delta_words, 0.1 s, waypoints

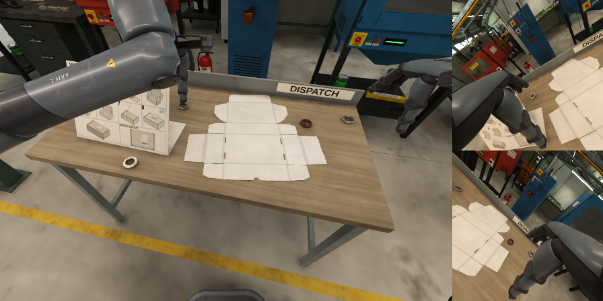R 358 268 353, 0 99 14, -1 -14 99, 96, tips 17 -13 122, 29 106 123, 6 107 125, -18 107 121. L -102 268 453, 0 99 14, 1 14 -99, 96, tips 17 13 122, 29 -106 123, 6 -107 125, -18 -107 121. Base. Head 0 50. Camera 1414, 0 77 64, 100 0 0

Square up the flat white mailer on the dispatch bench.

R left 1 tipaway 0 L left 1 tipaway 0 B500500416 E503500
